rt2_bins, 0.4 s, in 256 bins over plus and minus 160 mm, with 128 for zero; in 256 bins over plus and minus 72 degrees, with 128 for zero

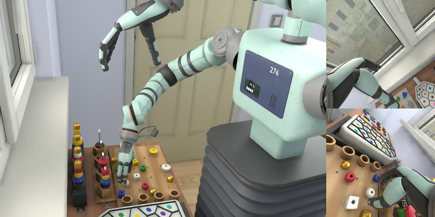R 412 -167 53, 0 0 -100, 59 81 0, 44, tips 13 11 105, 20 67 106, 5 68 105. L 482 83 530, 0 0 -100, -100 0 0, 81, tips 13 10 103, 18 -89 104, 3 -90 105. Base. Camera 637 590 705, -36 -82 -45, -93 37 8

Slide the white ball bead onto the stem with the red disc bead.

0 129 128 119 128 128 128 133 128 132 128 128 126 128 128 127 128 128 128 128 128 128 128 0 128 128 128 128 128 128 128 128 128 128 128 128
